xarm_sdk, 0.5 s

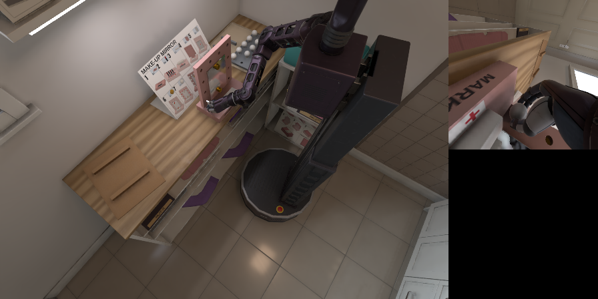R 463 -9 874, 83 -29 -48, 27 96 -10, 27, tips 15 19 104, 20 59 106, 6 58 105, -8 35 47, -18 35 43. Base. Camera 82 590 1817, 21 -38 -90, -91 -42 -4
arm.set_servo_cartesian([462.9, -9.2, 873.6, -168.7, 60.9, 174.0])
arm.set_gripper_position(280)
arm.move_thumb(14.5, 19.4, 104.5)
arm.move_index(19.8, 59.1, 105.6)
arm.move_middle(5.6, 58.0, 105.2)
arm.move_ring(-8.0, 35.1, 47.1)
arm.move_little(-18.2, 34.8, 42.6)
base.move(0.0, 0.0, 0.0)

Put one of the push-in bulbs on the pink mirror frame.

arm.set_servo_cartesian([464.3, -12.0, 873.7, -168.6, 60.8, 174.0])
arm.set_gripper_position(125)
arm.move_thumb(15.6, 47.6, 94.4)
arm.move_index(18.2, 43.3, 101.2)
arm.move_middle(5.0, 43.9, 99.8)
arm.move_ring(-8.1, 35.3, 46.9)
arm.move_little(-18.0, 34.9, 42.5)
base.move(0.1, -0.1, 0.0)
